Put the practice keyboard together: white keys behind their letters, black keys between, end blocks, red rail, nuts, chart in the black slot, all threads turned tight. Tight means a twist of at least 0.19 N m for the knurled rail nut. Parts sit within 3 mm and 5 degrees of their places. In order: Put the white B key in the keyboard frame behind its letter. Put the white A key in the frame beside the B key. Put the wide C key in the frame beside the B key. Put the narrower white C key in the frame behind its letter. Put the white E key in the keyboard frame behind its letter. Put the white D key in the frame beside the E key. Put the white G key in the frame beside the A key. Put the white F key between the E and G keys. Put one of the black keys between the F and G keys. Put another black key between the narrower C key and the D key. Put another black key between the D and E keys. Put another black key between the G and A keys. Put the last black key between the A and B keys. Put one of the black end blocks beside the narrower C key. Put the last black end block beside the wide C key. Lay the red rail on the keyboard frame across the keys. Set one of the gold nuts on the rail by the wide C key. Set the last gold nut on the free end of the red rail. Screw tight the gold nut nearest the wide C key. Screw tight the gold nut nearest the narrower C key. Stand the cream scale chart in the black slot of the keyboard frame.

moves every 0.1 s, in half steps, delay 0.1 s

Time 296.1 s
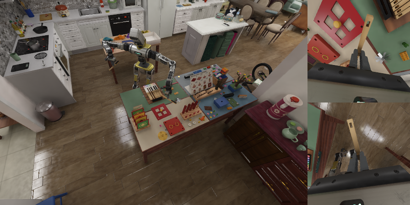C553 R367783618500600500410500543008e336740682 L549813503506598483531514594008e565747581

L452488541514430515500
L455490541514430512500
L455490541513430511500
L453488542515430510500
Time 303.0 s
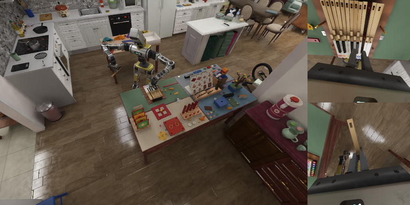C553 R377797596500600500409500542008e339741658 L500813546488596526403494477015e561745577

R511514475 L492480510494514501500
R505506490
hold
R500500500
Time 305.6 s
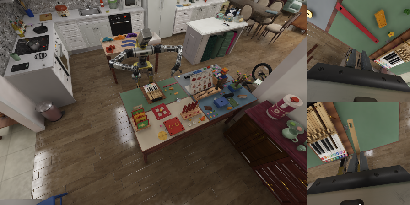C553 R455799553500600500406500466008e386742570 L573811605475596509441493420015e597745672

B500500513
R497500499 L499500498
hold
hold
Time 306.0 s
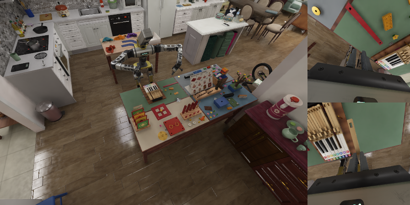C553 R459799552500600500407500462008e388742568 L575811608475596508444493418015e597745674

hold
R510504497 L496492500499506498500
R524512493 L488480500495512496500
R545522485500498500500 L478462499490522492500
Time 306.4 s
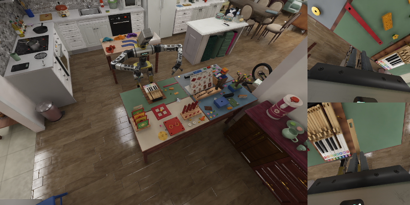C553 R460799552500600500407500463008e390743567 L574810608476597509441493419015e597744674

R564530478 L471446501488534488500
R579538471500498500500 L459430501485546483500
R586542469 L452420501486552480500
R588544468499498498500 L456424501489548481500
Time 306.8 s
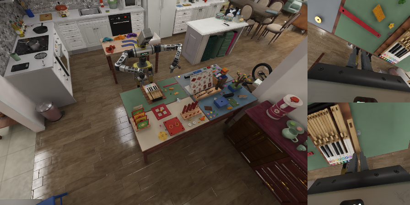C553 R475807547500600501408500461008e407747562 L567796608489599504420493440015e596741674

R586546469 L466438502493540485500
R578552474497498499500e586524500 L475458501497528490500
R564558478498498501500e576526506 L484474500499516494500
R544562483e558532507 L493488500498508497500
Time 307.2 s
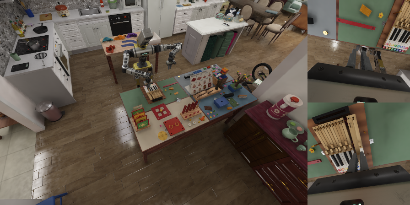C553 R492818541500600500408500460008e426753562 L560784608499600500407500463015e596736671

R524564490
R510550497
R502532499499498498500
R500516500
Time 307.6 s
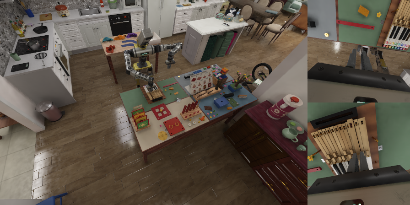C553 R497830539500600500409500460008e431759563 L559783608501600499406500466015e595736671

hold
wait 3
R499500498
R502504499
R503508501
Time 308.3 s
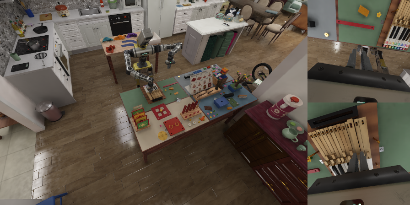C553 R497831539500600500409500459008e431760564 L559784608500600499406500466015e595736671

R503508501
R502508499
R500510500
R500510500
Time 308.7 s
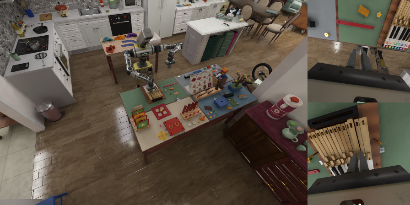C553 R498833539500600500409500459008e432761564 L559784608500600499406500466015e595736671

R500510500
R500510500
R500510500
R500510500
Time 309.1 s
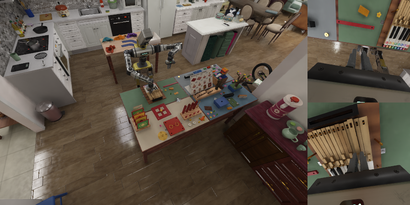C553 R498835539500600500409500459008e432762564 L559784608500600499406500466015e595736671

R500510500
R500510500
R500508500
R500508500
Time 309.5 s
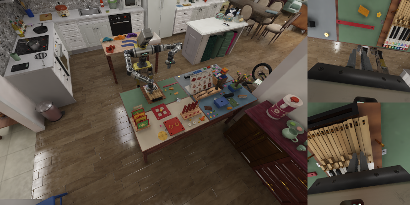C553 R498838539500600500409500459008e433763564 L559784608500600499406500466015e595736671

R500510500
R500510500
R500508500
R500506500
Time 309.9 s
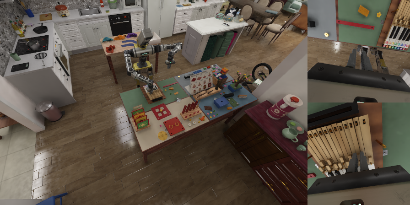C553 R498840539500600500409500459008e433764565 L559784608500600499406500466015e595736671

hold
R500500500500500500510
R500500500500500500507
hold
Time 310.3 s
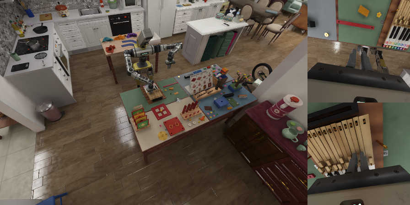C553 R498840539500600500409500459017e433765565 L559784608500600499406500466015e595736671

hold
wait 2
R500488500 L500506500500494500533e499494503
R500470500 L500516500500484500500
R497446499e486466492 L500528500500472500500
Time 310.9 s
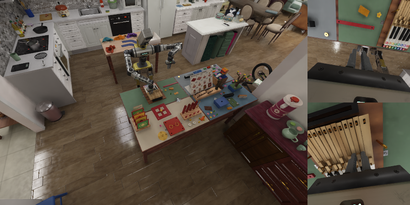C553 R498838539500600500409500459015e433763564 L559785608500600500407500462043e595736671

R490426503e479454489 L500542500501458502500
R473416509e458450488 L501554502501446502500
R452416517501502502500 L504564502500438500500
R433428524 L515568505500434500500
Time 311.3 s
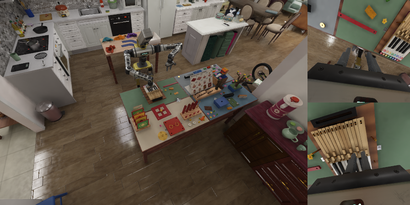C553 R493822540500600500409500459015e424753562 L560795608500600500426500433048e596739671

R420440530502502499500 L530566510498432501500
R414448531502504499500 L554558519498440501500
R412450532 L575548527500452500500
R412450532501502502500 L589536531499464498500
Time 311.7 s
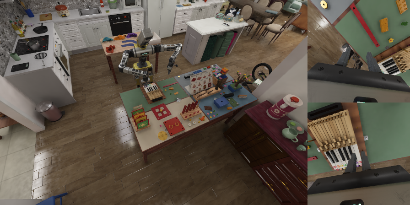C553 R476809546501600500408500461015e403747563 L568808612499600500464500407048e596745680

R412450532501504502500e412470528 L592528533499472498500
R412448532 L593526535500474500500
R414450531501502502500 L595526534500474500500
R413450529501502502500 L594526532500474500500
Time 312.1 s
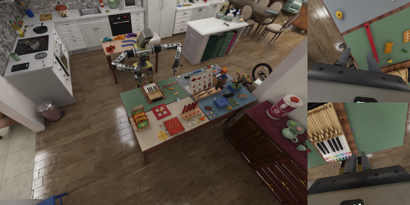C553 R457797553500600499407500463015e384741570 L589815619500600500486500401048e595749691

R413450529503504501500 L594526532502474499500
R417454529 L595526534502474499500
R429460526501502502500 L595526534499474498500
R450470518 L595526534499474498500
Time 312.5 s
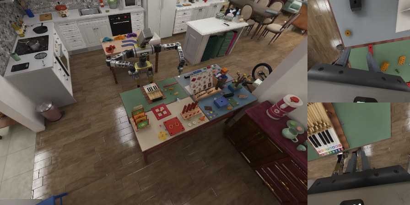C553 R438787560500600500406500465015e368740581 L610821626499600500506500400048e594750695

R468482510 L594526532500474500500
R486494504 L593528530500474500500
R496498500 L589530531502476499500
L578534528501478497500
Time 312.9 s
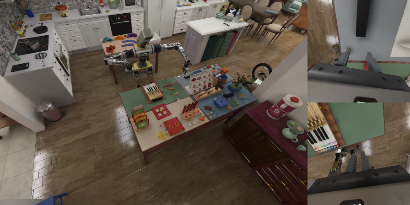C553 R433784562500600500406500465015e365741584 L630827634499600500526500403048e595750691

R500500500e503500501 L562538521499482498500e506498464
Re498498501 L536536513
L515526502499496498500
L502516503
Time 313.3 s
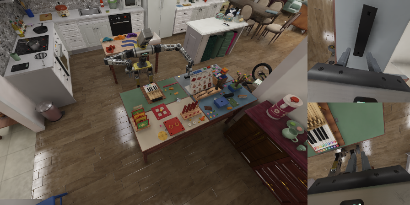C553 R433783562500600500406500465015e365740584 L641835637500600500536500407048e596750685

L500504500
hold
hold
hold
L501506497
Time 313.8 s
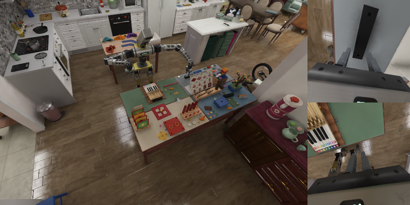C553 R433783562499600500406500465015e365740584 L642836638500600500537500407048e596751685

L500514496
L500524496500502500500
L501530497
L500526500
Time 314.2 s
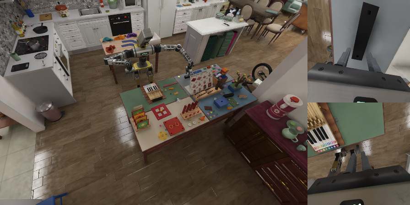C553 R433783562499600500406500465015e365740584 L642840637500600500536500407048e596752682

L500518500
hold
hold
hold
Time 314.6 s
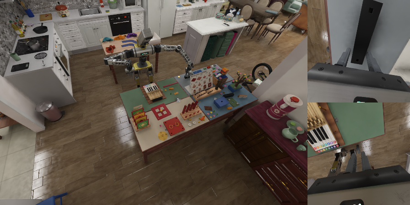C553 R433783562499600500406500465015e365740584 L641843637500600500536500407048e596752681

L500500500500500500460
L500500500500500500460
L500500500500500500464
hold
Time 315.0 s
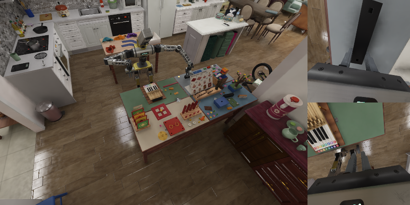C553 R433783562499600500406500465015e365740584 L641843637500600500536500407036e596752681

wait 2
L500488500
L500472500
L499444498
L493422497502502499500
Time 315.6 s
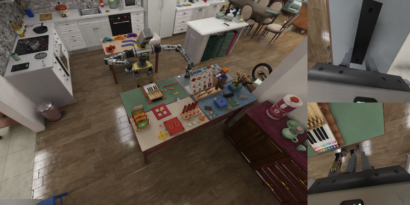C553 R433783562499600500406499465015e365740584 L641837637500600500536500407036e596751684

L476418487500510500500
L454430474500518500500
L431454462500526500500
L416476453500532500500
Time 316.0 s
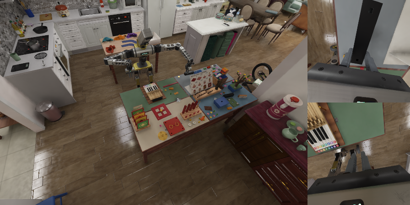C553 R433783562499600500406499465015e365740584 L632822631500600499524499403036e595749691

L409488450501534502500
L405492447501536502500
L406494449500536500500
L406492449500536500500
